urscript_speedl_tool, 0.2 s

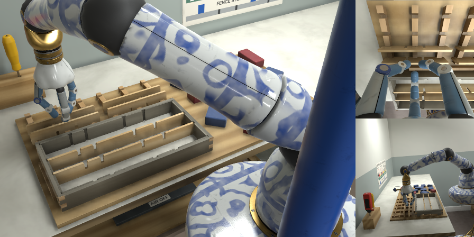R -283 547 747, 0 100 0, 100 0 1, 21, tips 0 -19 146, 16 9 146, -16 9 147. Base. Camera 1427, 0 60 80, 100 0 0

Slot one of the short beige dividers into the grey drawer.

speedl(in_tool([0.004, -0.003, 0.045, 0.04, -0.01, -0.04]), a=5)
rq_move(218)
set_thumb([0.000, 0.000, 0.000])
set_index([0.000, 0.000, 0.000])
set_middle([0.000, 0.000, 0.000])
set_base([0.000, 0.000, 0.00])
